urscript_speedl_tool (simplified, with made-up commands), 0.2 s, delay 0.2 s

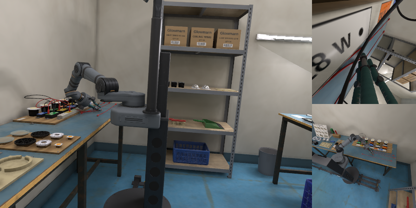R -447 342 1741, 49 50 71, -57 -44 70, 22. Base. Camera 1124, 1 16 99, 100 -6 0

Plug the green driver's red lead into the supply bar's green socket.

speedl(in_tool([-0.005, 0.003, -0.004, 0.00, 0.01, 0.02]), a=5)
rq_move(255)
set_base([0.000, 0.000, 0.00])
